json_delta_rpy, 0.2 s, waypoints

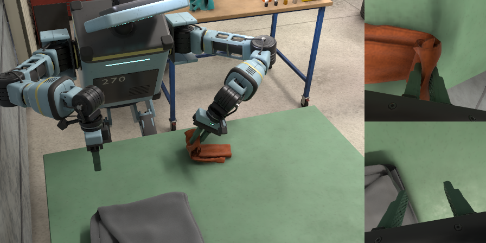R 598 -194 164, 9 -1 -100, -99 6 -9, 61. L 481 167 62, -12 -50 -86, -22 -83 51, 14. Base. Camera 1702 -267 1091, -77 24 -59, 30 95 0

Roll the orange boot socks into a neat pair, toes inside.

{"right": {"position": {"x": 0.4, "y": 0.9, "z": -0.8}}, "left": {"position": {"x": 1.0, "y": 5.0, "z": -5.3}, "rotation": {"roll": -5.6, "pitch": 1.3, "yaw": 0.0}, "grip": 0.09}, "base": {"forward": 0.3, "left": 0.0, "turn_left": 0.0}}
